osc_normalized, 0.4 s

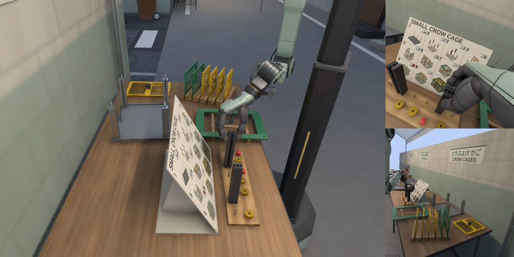R 125 452 160, -14 26 -96, 87 49 0, 25, tips 19 32 149, 31 77 150, 8 77 150, -13 48 79. Base. Camera -149 1260 737, 40 -74 -55, -87 -49 3

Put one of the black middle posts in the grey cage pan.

[0.001, -0.001, 0.126, 0.000, 0.000, 0.000, 0.86, 0.012, 0.106, -0.035, -0.008, -0.038, -0.014, -0.006, -0.034, -0.019, 0.000, 0.000, -0.026, 0.000, 0.000, 0.000]
